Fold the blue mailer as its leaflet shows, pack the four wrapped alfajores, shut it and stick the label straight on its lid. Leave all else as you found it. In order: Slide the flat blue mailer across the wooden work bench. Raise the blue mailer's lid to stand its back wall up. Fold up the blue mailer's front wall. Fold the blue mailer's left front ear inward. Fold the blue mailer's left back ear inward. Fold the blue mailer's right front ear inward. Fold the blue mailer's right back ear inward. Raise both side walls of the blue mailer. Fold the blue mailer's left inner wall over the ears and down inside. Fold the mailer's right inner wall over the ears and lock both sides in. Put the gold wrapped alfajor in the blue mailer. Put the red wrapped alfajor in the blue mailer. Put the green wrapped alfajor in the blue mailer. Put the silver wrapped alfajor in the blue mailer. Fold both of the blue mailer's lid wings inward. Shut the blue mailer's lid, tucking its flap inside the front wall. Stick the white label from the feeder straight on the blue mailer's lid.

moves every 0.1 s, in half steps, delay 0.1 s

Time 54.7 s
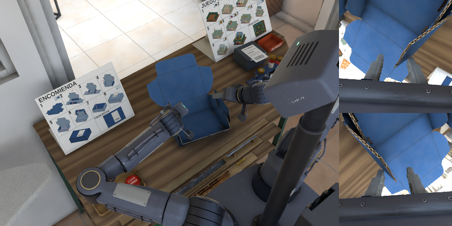C549 R542756492443563554419447477042e653716467 L493756473506562578424553463045e433728374

R573524527 L430496475500500500491
R551500518499500503503 L439494486498502508500
R530474510501496497503e518466461 L437494494498504515483
R506474501504472483500e497434480 L432496497497506518500
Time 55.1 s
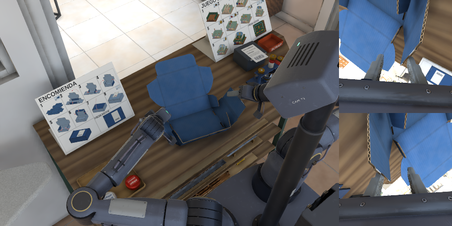C549 R557759498441561553421444477045e667718449 L478755468506563578423552463045e430728359

R492482495505450471516e481430500 L425496497495506519482
R480486494507438465500e470458528 L435494498495506519500
R470490490507434462513e463490554 L450496498495504519500
R468498490506432461500e453506572 L473498498497502514500
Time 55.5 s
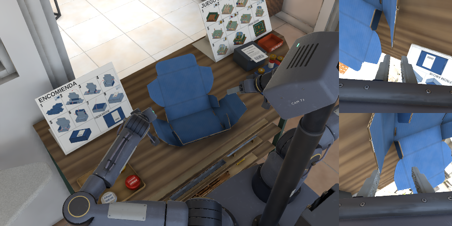C549 R557755498440569540421457456061e664706449 L465755468501565576416542465020e429723353

R469506491506432461513 L492498498
R471514495507432462500
R474518495509432461514
R476522496509434461500e420502568
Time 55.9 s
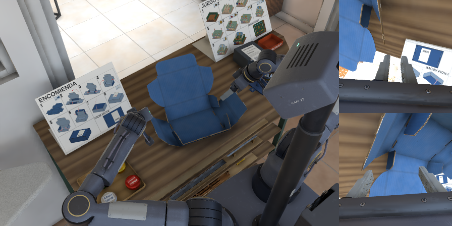C549 R549756497450586512449482416087e652707465 L459755468497567574412534466020e429721353

R478522499507436462508
R483522499507434462500
R487516498507434462500e414490544
R490510499509434461500e416494538
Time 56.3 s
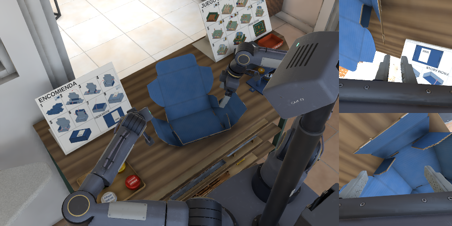C549 R544761497475597497494496400109e634706478 L460755468497567574412534466020e429721353

R493508500508436464500e420494531
R497504499504460476500e449496517
R502500499502486492500
hold
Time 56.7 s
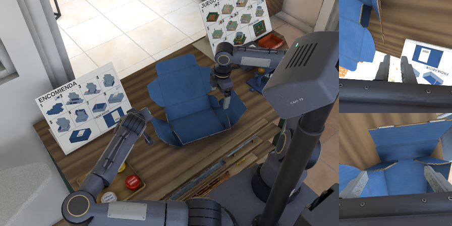C549 R542763497499600496534497406109e619705484 L459755468497567574412534466020e429721353

R502498499
hold
hold
R500514486499502498500 L503498489499500503490
R500526474496502498500 L508498479498500504480
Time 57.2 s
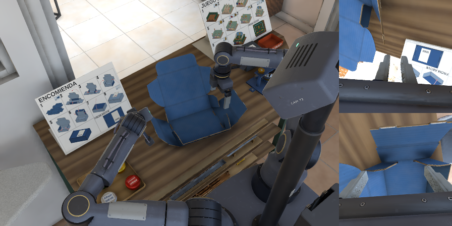C549 R542763497501600497536497407109e619705484 L460755468497567575412534466020e429721353

R499526479 L512506474499500506500
R499520491 L517518478499500506500
R501510497 L520534495499502506500e500522514
R503506493 L519544512498502504500
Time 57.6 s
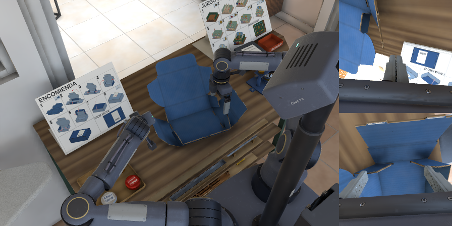C549 R542768494502600496535495407109e618706485 L462756463495567574411531466000e429720351

R510506475496500500500 L518542517498500504500
R518508453494500499500e517506497 L513532513499500506500
R516510462499500498500 L510522508499500506500
R507510481504498502487 L509512506
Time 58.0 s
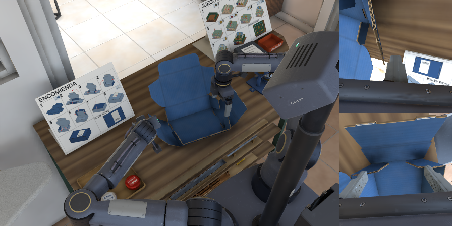C549 R544769489502600496535495406109e621706484 L465765467493568573410527466000e429725357

R501508494 L522494510501500497500
R497508499498500501469 L537476515504500491510
R496510500 L543470516504500488508
R494514501497500499460 L543476516505500485520
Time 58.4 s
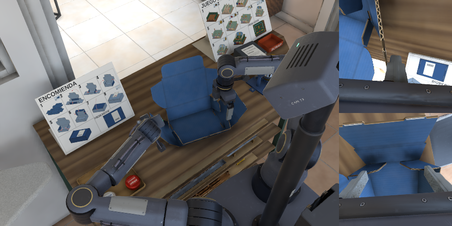C549 R544769487500600498536498407109e622706484 L469766468493568573410528466000e430726361

R493514500499500498466 L544482515505500485500
R493514500500500500470 L543490513507500484540e502528522
R494510499504500502500 L541502512510500478500
R497506499 L537510510510500475536
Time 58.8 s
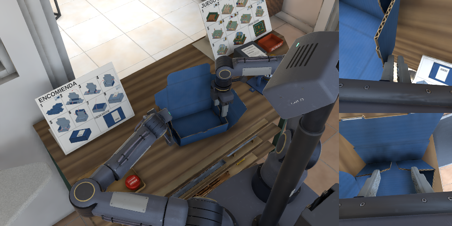C549 R543772488501600498535497407052e620707485 L479761473501565576414540467008e431728366

R499506498 L529510508509500480500
L525508506504500488509
L523508507503500493500
L526510507502502496500
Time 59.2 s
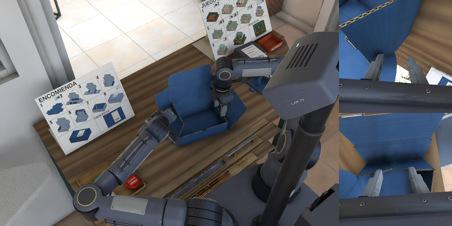C549 R542772488500600500535499406050e620707485 L486763475510560580422554470046e431737367

L526514507501502497500
L526520507
L520522506
L517520504498500504500
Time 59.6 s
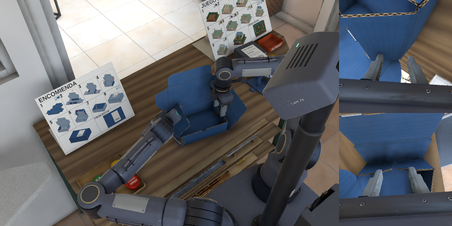C549 R542772488500600500535499406050e620707485 L491766477512559580423556470046e433741371

L511514503492500521500
R502506499501500502504 L507510500484500543500
R502502499 L506510501480500555500
R502500499500500500500 L504516500478500559494e538434584
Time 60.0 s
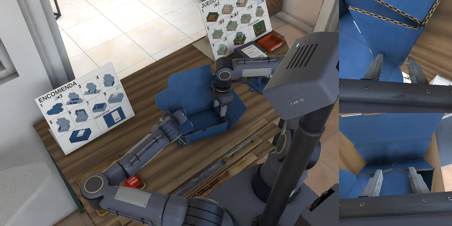C549 R542772488500600500535500406050e620707484 L493770478502564577415542468046e435737379

L502518499480500550500
R501502497 L498518497484500538487
L493520497492500521500
L492524495498500508486
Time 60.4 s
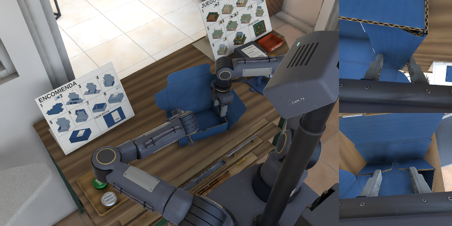C549 R542772488500600500535500406054e620706484 L494773478480571568407507465046e443725394

L495532496
L498534497
L498528497
L498522497499500498489
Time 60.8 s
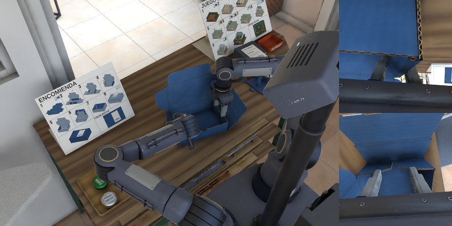C549 R542772488500600500535500406054e620706484 L493779478475570566406500465030e443727395

L494510494
L490502495499500498490
L488502491498500501490
L489504493497500502490
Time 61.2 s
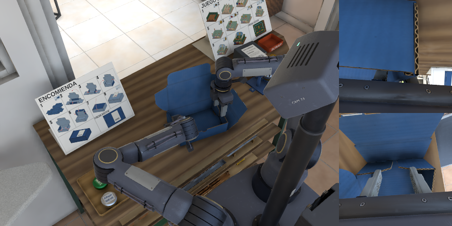C549 R542772488500600500535500406054e620706484 L492781477476570567406502465022e442728394

L492506495497500502490
L493506497498498504491
L493506497498498504491
L495506496498500504492
